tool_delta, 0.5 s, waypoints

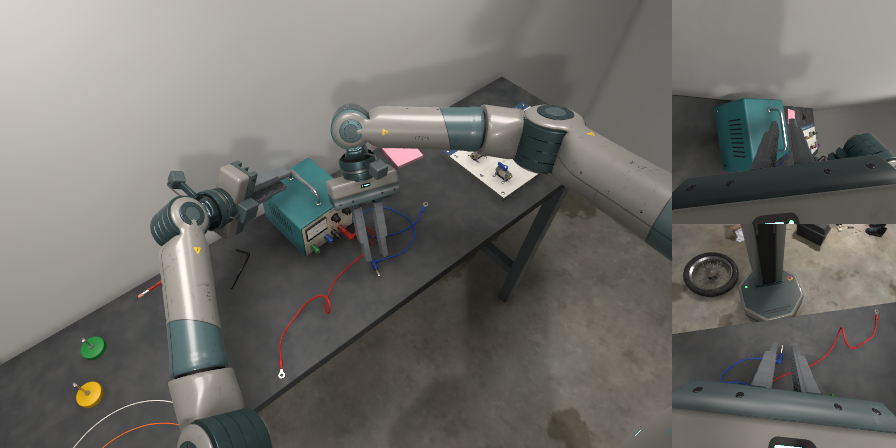R 39 780 513, 16 87 -47, -95 0 -32, 24. L -146 677 624, 49 45 75, 36 -88 30, 20. Camera 847, -4 80 60, 100 5 0

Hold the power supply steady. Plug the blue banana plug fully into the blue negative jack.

R474498540500500500494 L500495553
